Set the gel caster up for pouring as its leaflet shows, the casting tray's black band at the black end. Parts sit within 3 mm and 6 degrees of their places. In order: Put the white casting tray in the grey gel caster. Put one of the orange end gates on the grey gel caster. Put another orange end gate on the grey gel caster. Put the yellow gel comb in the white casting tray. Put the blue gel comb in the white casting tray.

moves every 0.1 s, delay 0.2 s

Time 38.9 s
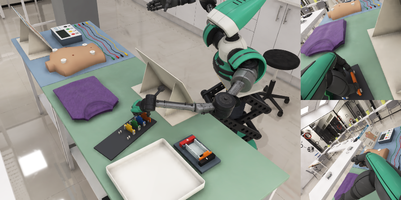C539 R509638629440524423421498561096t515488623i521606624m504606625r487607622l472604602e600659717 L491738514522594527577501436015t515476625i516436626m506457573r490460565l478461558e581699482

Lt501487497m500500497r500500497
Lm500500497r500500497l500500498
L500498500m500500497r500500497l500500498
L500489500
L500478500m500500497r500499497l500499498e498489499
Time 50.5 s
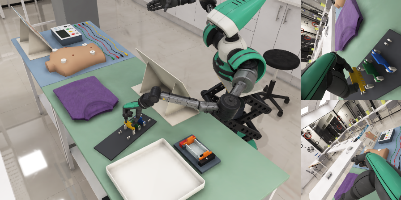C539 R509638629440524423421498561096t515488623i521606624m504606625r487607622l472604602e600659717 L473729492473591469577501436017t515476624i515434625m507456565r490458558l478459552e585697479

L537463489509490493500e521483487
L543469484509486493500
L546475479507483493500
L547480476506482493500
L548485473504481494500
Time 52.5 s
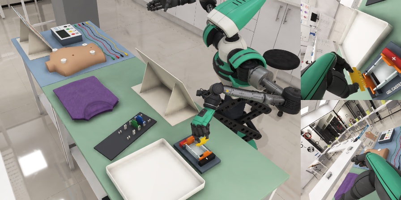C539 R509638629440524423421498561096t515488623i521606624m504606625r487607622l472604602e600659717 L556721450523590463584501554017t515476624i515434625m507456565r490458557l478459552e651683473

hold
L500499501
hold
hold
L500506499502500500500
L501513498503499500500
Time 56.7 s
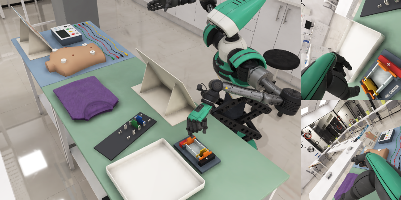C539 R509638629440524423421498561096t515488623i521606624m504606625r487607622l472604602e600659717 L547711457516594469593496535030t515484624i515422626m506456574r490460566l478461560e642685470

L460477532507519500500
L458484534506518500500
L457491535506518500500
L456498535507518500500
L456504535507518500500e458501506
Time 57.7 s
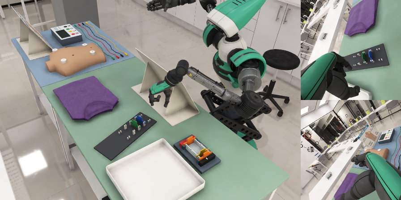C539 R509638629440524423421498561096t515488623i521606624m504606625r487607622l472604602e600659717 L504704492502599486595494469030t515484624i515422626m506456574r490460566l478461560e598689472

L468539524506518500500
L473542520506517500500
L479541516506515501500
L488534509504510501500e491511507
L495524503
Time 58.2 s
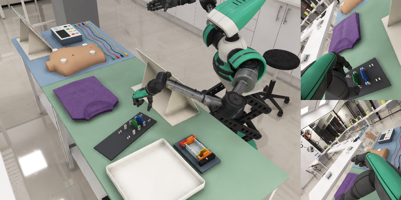C539 R509638629440524423421498561096t515488623i521606624m504606625r487607622l472604602e600659717 L488723506500600498580498441030t515484624i515422626m506456574r490460566l478461560e584697480

L499512500
hold
hold
hold
L501508500t500495500i500506500
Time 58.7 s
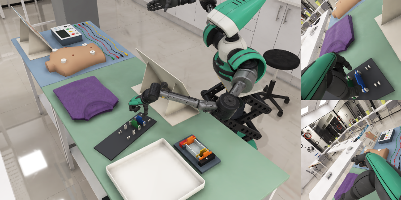C539 R509638629440524423421498561096t515488623i521606624m504606625r487607622l472604602e600659717 L485731507500600500576500436030t515484624i515422626m506456574r490460566l478461560e584699480

L501516500
L501518499t500495500i500507500
L500513499t500496500i500507500
L500507500t500496500i500507500
Lt500496500i500507500
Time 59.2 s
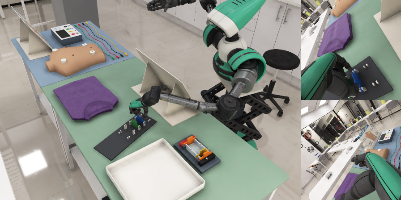C539 R509638629440524423421498561096t515488623i521606624m504606625r487607622l472604602e600659717 L486737507500600500577500436022t515479624i515429626m507456574r490460566l478461560e585701480

L500500500t500500499i500503499
Lt501496499i501506498m500500499r500500499l501500499
Lt500492498i501508497m500500497r500500497l501500497
hold
Li501507499m500500497r500500497l501500497
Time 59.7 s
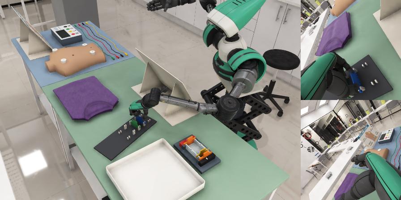C539 R509638629440524423421498561096t515488623i521606624m504606625r487607622l472604602e600659717 L486738507500600500577500436018t515478624i515434625m507456574r490460566l479461559e585701480

Lt501493499m500500497r500500497l501500498
Lm500500497l500500498
Lm500500497r500500497l500500498
hold
Lm500500497r500499498l500499498
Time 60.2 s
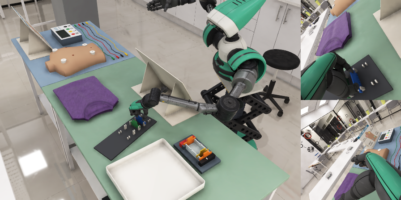C539 R509638629440524423421498561096t515488623i521606624m504606625r487607622l472604602e600659717 L486738507500600500577500436017t515477624i515434626m507456568r490460561l479461555e585701480

hold
hold
L500489500m500499499r500499499l500499499
L500478500
L500467500
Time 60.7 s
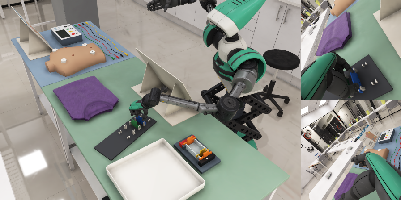C539 R509638629440524423421498561096t515488623i521606624m504606625r487607622l472604602e600659717 L486737507500600500577500436017t515477624i515434626m507456565r490459558l479460553e585701480

L502463500500499500500
L508457495500494500500
L516453489500488500500e514481489
L524452483500483500500
L529455479500481500500
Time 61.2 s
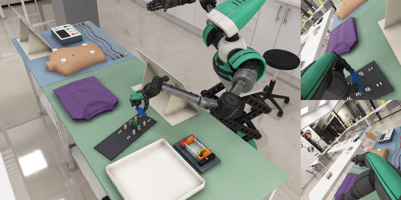C539 R509639629440524423421498561096t515488623i521606624m504606625r487607622l472604602e600659717 L488718505499600500582501442017t515477624i515434626m507455565r490459558l478459552e586694478

L533460475500480499500
L536464473500480499500
L540470471500480500500
L542476469500480500500
L544484467500480499500
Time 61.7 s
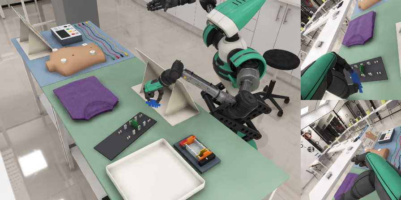C539 R509638629440524423421498561096t515488623i521606624m504606625r487607622l472604602e600659717 L506698492499600500597501474017t515477624i515434626m507455565r490459558l478459552e603688471

L545492466500480499500
L546501465500480499500
L545509465500479499500
L544517467500479499500
L541524469500479500500
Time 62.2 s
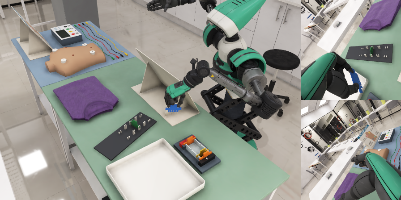C539 R509638629440524423421498561096t515488623i521606624m504606625r487607622l472604602e600659717 L529695474499600499599501511017t515477624i515434626m507455565r490459558l478459552e628686468

L538532471500479500500e549497511
L534537474500479500500e543498513
L529540478500481500500
L524541482500483499500
L515532489500488499500
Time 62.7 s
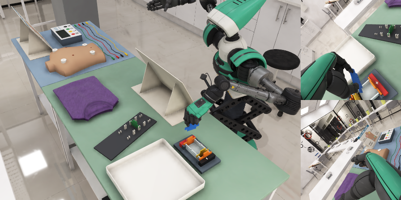C539 R509638629440524423421498561096t515488623i521606624m504606625r487607622l472604602e600659717 L547712460499600499589501546017t515477624i515434626m507455565r490459558l478459552e652684473

L507523495500493500500
L502513499
hold
L500500500
hold
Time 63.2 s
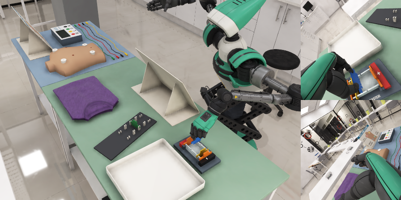C539 R509638629440524423421498561096t515488623i521606624m504606625r487607622l472604602e600659717 L551723457499600499583501556017t515477624i515434626m507455565r490459558l478459552e657682475

L500501500
L500507500
L500514500
L500518500499500500500
L500517500
L500514500
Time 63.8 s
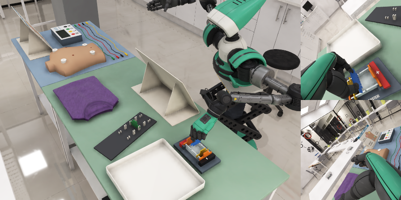C539 R509638629440524423421498561096t515488623i521606624m504606625r487607622l472604602e600659717 L551727457499600499583501556017t515477624i515434626m507455565r490459558l478459552e657682476

L501510500
L501509500
L501508499
L500508500
L500507500
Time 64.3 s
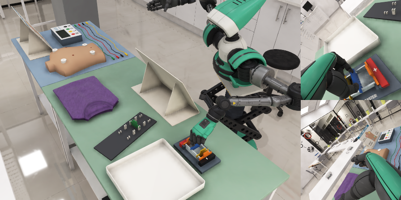C539 R509638629440524423421498561096t515488623i521606624m504606625r487607622l472604602e600659717 L551733457499600498583502556017t515477624i515434626m507455565r490459558l478459552e657682476

L500504500
hold
hold
Lt501495499i501506498r500499499
Lt500498500i500502500r500499500
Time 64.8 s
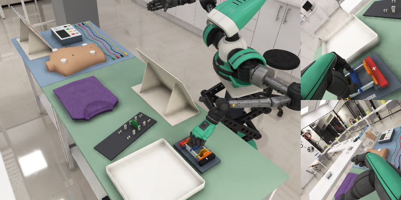C539 R509638629440524423421498561096t515488623i521606624m504606625r487607622l472604602e600659717 L551735457499600498583502556017t515477624i515434626m507455565r490459558l478459552e657682476

Lt500501500i500499500r500501500
L500499500t500501500i500498500r500501500
Lt500502500i500498500
Lt500502500i500498500
Lt500505500i500493500m500500501r500500502l500500501
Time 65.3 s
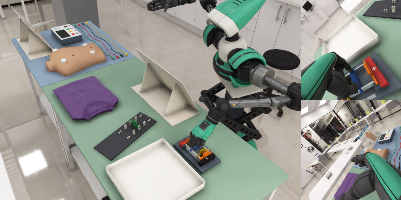C539 R509638629440524423421498561096t515488623i521606624m504606625r487607622l472604602e600659717 L551735457499600498583502556020t515479624i515432626m507455565r490459558l478459552e657682476

Lt500511500i500487499m500501505r500502503
Lt500512500i500486499m500500506r500501505l501502505
Lt500508500i500491500m499500506r500500504
Lt500502500m499501505r500499503l500500503
Lt500499500r500500503l500500503
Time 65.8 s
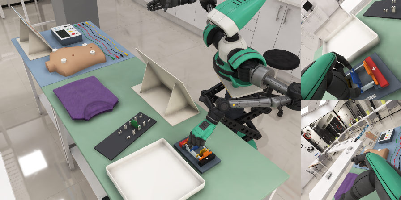C539 R509638629440524423421498561096t515488623i521606624m504606625r487607622l472604602e600659717 L551735457499600498583502556040t515491624i515417625m507456571r490460562l479461556e657682476

Ll500500502
L500499500
L500497500l500500501
L500488500r499500501
L501479501
L504469505e504503502
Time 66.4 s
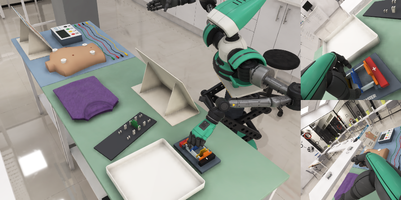C539 R509638629440524423421498561096t515488623i521606624m504606625r487607622l472604602e600659717 L551734457499600498583502556039t515490624i515416626m506457574r491460565l479461559e657682476

L509462510e506505503
L514460516e511501506
L518461521e512499507
L520465523
L518467521
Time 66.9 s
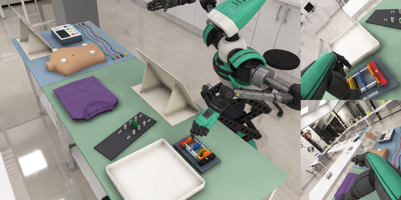C539 R509638629440524423421498561096t515488623i521606624m504606625r487607622l472604602e600659717 L555717461499600498583502556039t515490624i515416626m506457574r490460566l478461559e662682478

L513476516
L508483510
L504492505
L502497502
hold
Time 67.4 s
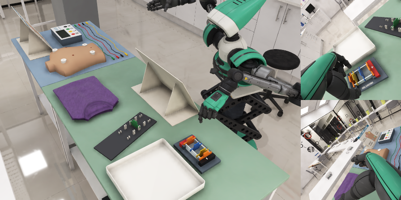C539 R509638629440524423421498561096t515488623i521606624m504606625r487607622l472604602e600659717 L562704470499600498583502556039t515490624i515416626m506457574r490460566l478461559e665682480

hold
hold
hold
hold
hold
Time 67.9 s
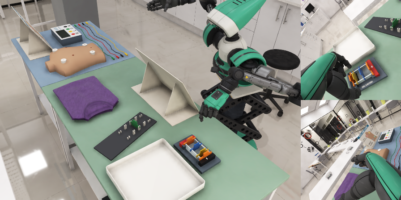C539 R509638629440524423421498561096t515488623i521606624m504606625r487607622l472604602e600659717 L563704470499600498583502556039t515490624i515416626m506457574r490460566l478461559e665682480

hold
hold
hold
hold
hold
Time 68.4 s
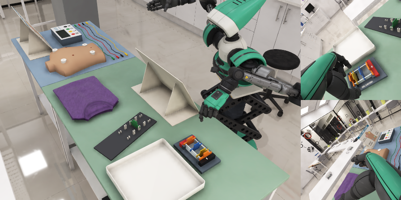C539 R509638629440524423421498561096t515488623i521606624m504606625r487607622l472604602e600659717 L563704470499600498583502556039t515490624i515416626m506457574r490460566l478461559e665682480

done
